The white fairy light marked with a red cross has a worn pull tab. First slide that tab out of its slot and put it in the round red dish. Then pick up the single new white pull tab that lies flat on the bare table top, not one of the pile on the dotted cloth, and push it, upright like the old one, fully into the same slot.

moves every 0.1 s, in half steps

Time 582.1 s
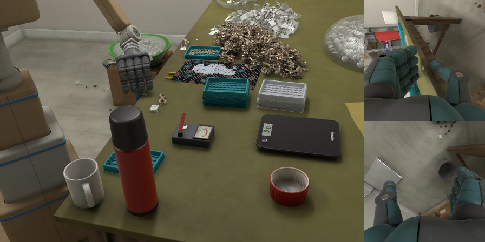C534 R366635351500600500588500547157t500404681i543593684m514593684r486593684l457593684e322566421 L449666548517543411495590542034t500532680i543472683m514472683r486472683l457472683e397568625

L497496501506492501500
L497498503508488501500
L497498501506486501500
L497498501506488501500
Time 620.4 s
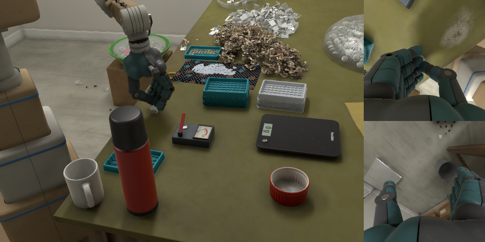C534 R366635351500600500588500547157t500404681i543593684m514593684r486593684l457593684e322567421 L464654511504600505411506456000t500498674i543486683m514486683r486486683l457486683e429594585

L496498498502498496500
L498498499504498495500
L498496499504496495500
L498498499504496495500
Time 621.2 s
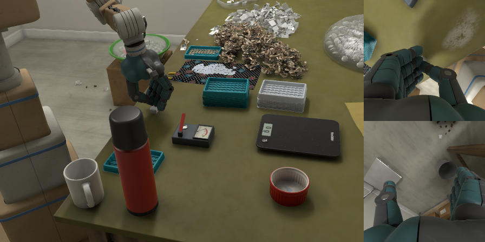C534 R366635351500600500588500547157t500404681i543593684m514593684r486593684l457593684e322567421 L464654511509599510413513453000t500498675i543486683m514486683r486486683l457486683e425597581

L498498499504496495500
L496498498504498495500
L496498500504498495500
hold
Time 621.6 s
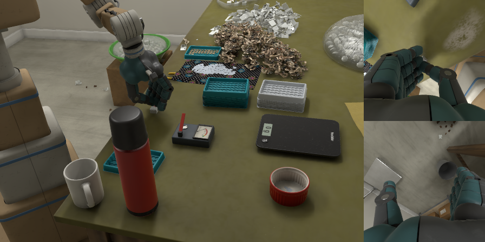C534 R366635351500600500588500547157t500404681i543593684m514593684r486593684l457593684e322567421 L463655510512598513414517451000t500498675i543486683m514486683r486486683l457486683e421600577

L497500501502498496500
L499502502
L500502500
L497502501
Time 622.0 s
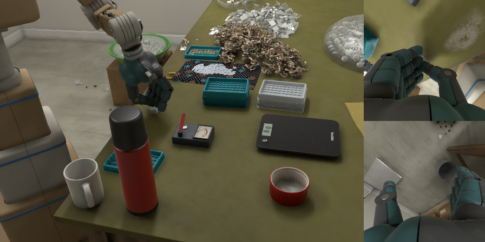C534 R366635351500600500588500547157t500404681i543593684m514593684r486593684l457593684e322567421 L464655510513598514415519451000t500498675i543486683m514486683r486486683l457486683e420600577

hold
L497498501
hold
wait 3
L497498501
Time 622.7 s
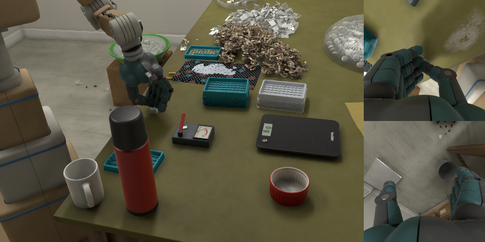C534 R366635351500600500588500547157t500404681i543593684m514593684r486593684l457593684e322567421 L464656510513598514415519451000t500498675i543486683m514486683r486486683l457486683e420600576

L497500501
hold
L497498501
L497498501
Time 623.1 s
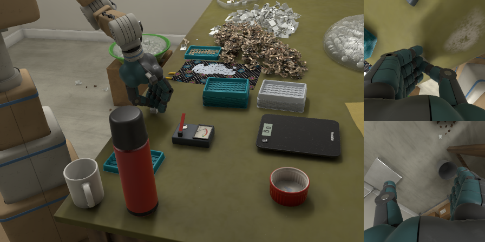C534 R366635351500600500588500547157t500404681i543593684m514593684r486593684l457593684e322567421 L463657510513598514415519451000t500498675i543486683m514486683r486486683l457486683e419601576

L497500501
hold
L497498501
L497498501
hold
L497498501
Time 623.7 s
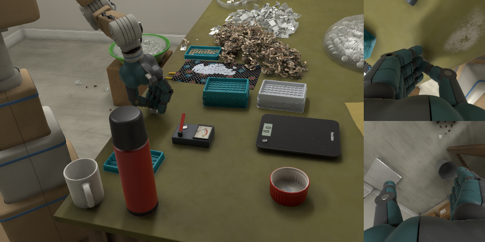C534 R366635351500600500588500547157t500404681i543593684m514593684r486593684l457593684e322567421 L463657510513598514415519451000t500498675i543486683m514486683r486486683l457486683e419601576

L497500501
hold
L499498502
L499498502
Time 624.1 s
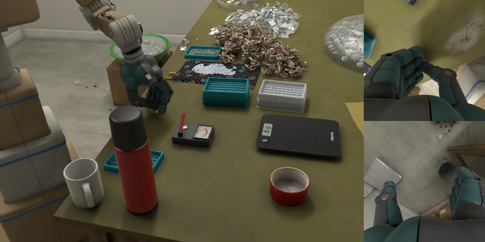C534 R366635351500600500588500547157t500404681i543593684m514593684r486593684l457593684e322567421 L463658510513598514415519451000t500498675i543486683m514486683r486486683l457486683e419601576

hold
L497498501
hold
L497498501
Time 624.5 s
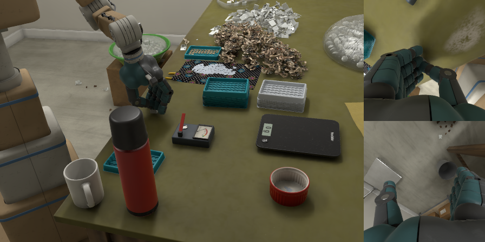C534 R366635351500600500588500547157t500404681i543593684m514593684r486593684l457593684e322567421 L463658510513598514415519451000t500498675i543486683m514486683r486486683l457486683e419601576

hold
hold
hold
hold
hold
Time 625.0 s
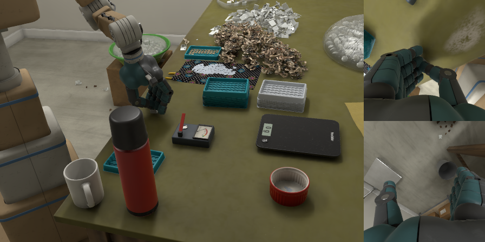C534 R366635351500600500588500547157t500404681i543593684m514593684r486593684l457593684e322567421 L463658510513598514415519451000t500498675i543486683m514486683r486486683l457486683e418601576

L498498499
L498500499
hold
hold
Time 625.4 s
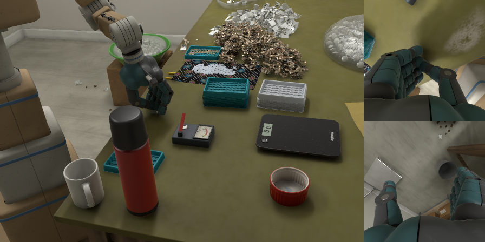C534 R366635351500600500588500547157t500404681i543593684m514593684r486593684l457593684e322567421 L463658510513598514415519451000t500498675i543486683m514486683r486486683l457486683e418601576

L497498501
L497500501
hold
L497496501
hold
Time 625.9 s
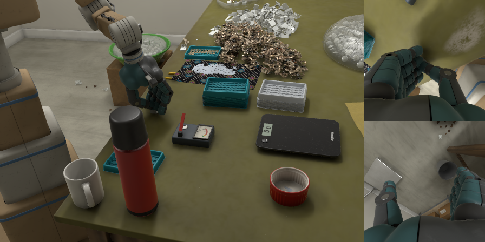C534 R366635351500600500588500547157t500404681i543593684m514593684r486593684l457593684e322567421 L463658510514598514415519451000t500498675i543486683m514486683r486486683l457486683e418601576

hold
hold
hold
hold
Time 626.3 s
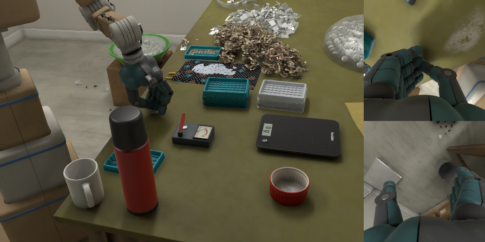C534 R366635351500600500588500547157t500404681i543593684m514593684r486593684l457593684e322567421 L463658510513598514415519451000t500498675i543486683m514486683r486486683l457486683e418601576

Lt500493497i500506497m500506497r500509496l500506497
Lt500498499i500502499m500502499r500502499l500502499
Lt500501500i500499500m500499500r500499500l500499500
Lt500502500i500499500m500499500r500499500l500499500
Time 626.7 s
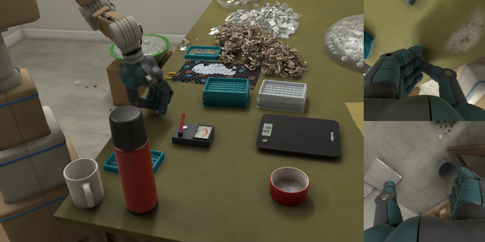C534 R366635351500600500588500547157t500404681i543593684m514593684r486593684l457593684e322567421 L463658510513598514415519451000t500498674i543484683m514484683r486484683l457484683e418601576

Lt500503501i500499500m500499500r500499500l500499500
Lt500503501i500498500m500498500r500498500l500498500
Lt500512503i500494500m500494500r500494500l500494500
Lt500523505r500492500
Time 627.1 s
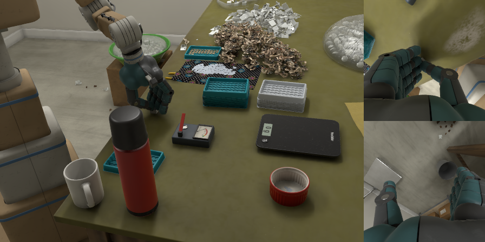C534 R366635351500600500588500547157t500404681i543593684m514593684r486593684l457593684e322567421 L463658510513598514415519451000t500504676i543480683m514480683r486480683l457480683e418601576

Lt500524505i500497500m500497500r500493500l500497500
Lt500521504i500501500m500501500r500498500l500501500
Lt500515503i500503500m500503500l500503500
L497496501t500505501r500501500
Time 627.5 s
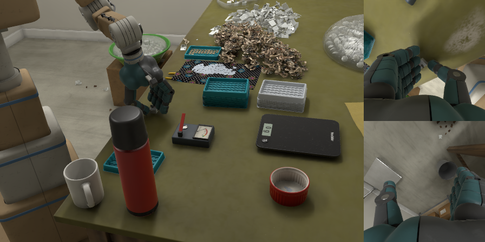C534 R366635351500600500588500547157t500404681i543593684m514593684r486593684l457593684e322567421 L463658510513598514415519451019t500524680i543479683m514479683r486479683l457479683e418601576

L497492501t500500501r500502500
hold
L500492500
L500492500
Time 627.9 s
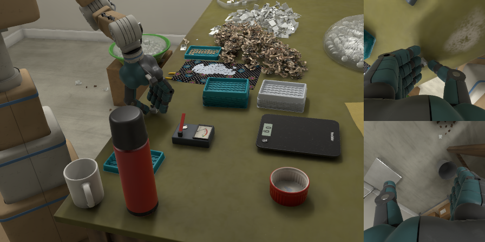C534 R366635351500600500588500547157t500404681i543593684m514593684r486593684l457593684e322567421 L463658510513598514415519451017t500523680i543480683m514480683r486480683l457480683e419601576

L497490501
L497492501
L497492501
L497490501
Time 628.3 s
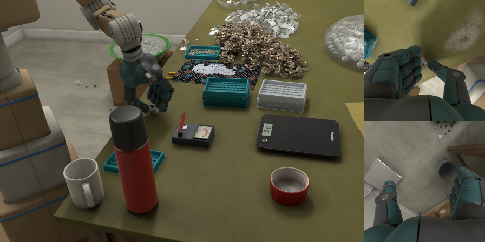C534 R366635351500600500588500547157t500404681i543593684m514593684r486593684l457593684e322567421 L463656510513598514415519451017t500523680i543480683m514480683r486480683l457480683e419601576

L497490501
L499490502
L497486501
L497482501
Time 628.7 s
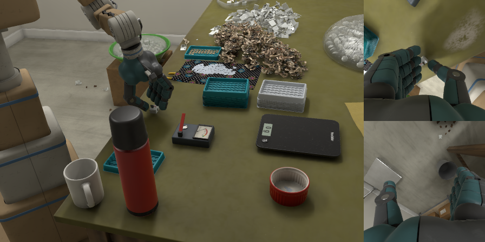C534 R366635351500600500588500547157t500404681i543593684m514593684r486593684l457593684e322567421 L463654510513598514415519451017t500523680i543480683m514480683r486480683l457480683e420600577

L499480502
L502480505
L507482509
L513488514
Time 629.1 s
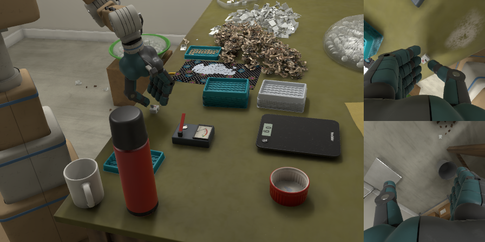C534 R366635351500600500588500547157t500404681i543593684m514593684r486593684l457593684e322567421 L465651512514598514415519451016t500523680i543480683m514480683r486480683l457480683e423599578

L518494519
L516496518
L511496516
L505496509
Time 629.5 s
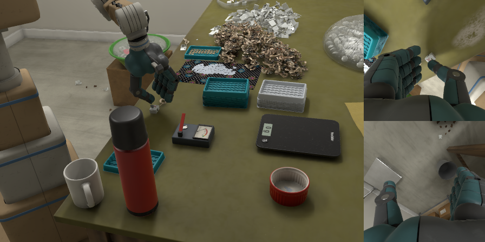C534 R366635351500600500588500547157t500404681i543593684m514593684r486593684l457593684e322567421 L468651515513598514415519451016t500523680i543480683m514480683r486480683l457480683e429595583

hold
hold
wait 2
L497498501
L497500501
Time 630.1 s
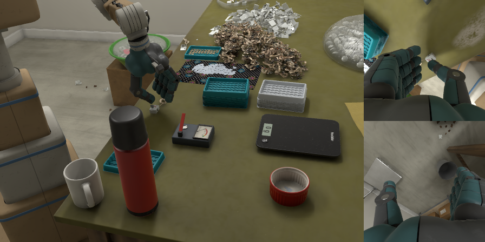C534 R366635351500600500588500547157t500404681i543593684m514593684r486593684l457593684e322567421 L468651515513598514415519451016t500523680i543480683m514480683r486480683l457480683e429595583

L498502504
L498502504
L499502502
L497502501
